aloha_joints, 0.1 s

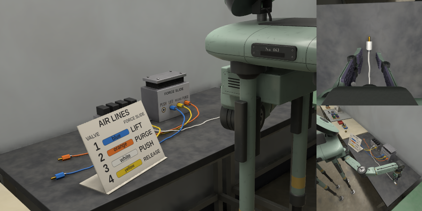R joints 85 99 -82 63 84 -97 70, 614 -553 66, 0 -20 -98, -100 3 0, 36. Torso joints 618. Base. Camera -536 954 593, 75 -60 -29, -64 -77 -7
[1.476, 1.727, -1.439, 1.108, 1.462, -1.687, 1.219, 0.30, 0.618, 0.000, 0.000, 0.000]

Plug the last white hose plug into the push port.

[1.471, 1.717, -1.441, 1.089, 1.460, -1.686, 1.216, 0.30, 0.618, 0.000, 0.000, 0.000]
